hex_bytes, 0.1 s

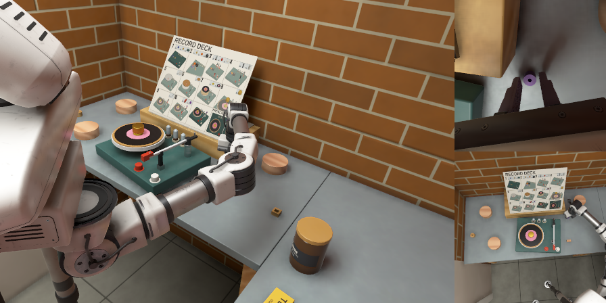R 72 694 1021, 0 100 0, 98 0 -20, 30. Base. Camera 719, 4 52 85, 100 -8 0

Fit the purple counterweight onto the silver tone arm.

7F77FF809800800800BA4800800800
